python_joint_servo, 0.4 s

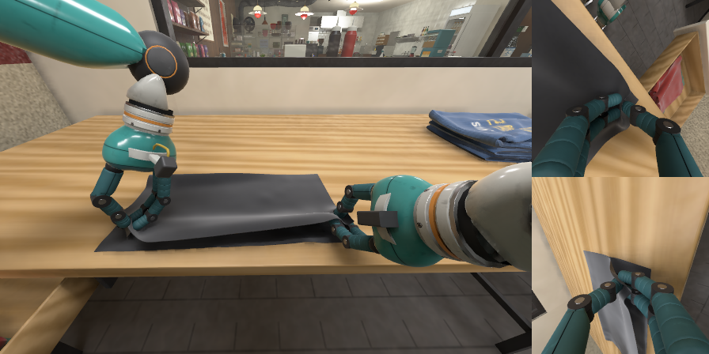R joints 89 50 -119 134 7 -73 -49, 399 -124 839, 68 16 -71, -72 1 -69, 0, tips 0 -4 146, 12 5 147, -12 5 149. L joints 86 45 -95 89 97 -92 16, 395 218 839, -35 32 -88, -63 62 47, 0, tips 0 10 146, 12 -6 147, -12 -7 147. Torso joints 486. Base. Head 0 35. Camera 196 0 1059, 82 0 -57, 0 -100 0
right.servo_j([1.548, 0.873, -2.079, 2.345, 0.120, -1.272, -0.849])
right.gripper.move(0.000)
right.move_thumb(0.000, -0.004, 0.146)
right.move_index(0.012, 0.005, 0.147)
right.move_middle(-0.012, 0.005, 0.149)
left.servo_j([1.498, 0.789, -1.651, 1.549, 1.694, -1.604, 0.271])
left.gripper.move(0.000)
left.move_thumb(0.000, 0.010, 0.146)
left.move_index(0.012, -0.006, 0.147)
left.move_middle(-0.012, -0.007, 0.147)
torso.move(0.486)
base.move(0.000, 0.000, 0.000)
head.move(0.001, 0.612)

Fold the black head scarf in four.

right.servo_j([1.536, 0.871, -2.089, 2.338, 0.093, -1.279, -0.851])
right.move_thumb(0.000, 0.008, 0.141)
right.move_index(0.012, -0.002, 0.144)
right.move_middle(-0.012, -0.007, 0.143)
left.servo_j([1.483, 0.802, -1.641, 1.567, 1.656, -1.548, 0.275])
left.move_thumb(0.000, -0.002, 0.140)
left.move_index(0.012, 0.003, 0.143)
left.move_middle(-0.012, 0.002, 0.143)
head.move(0.001, 0.610)
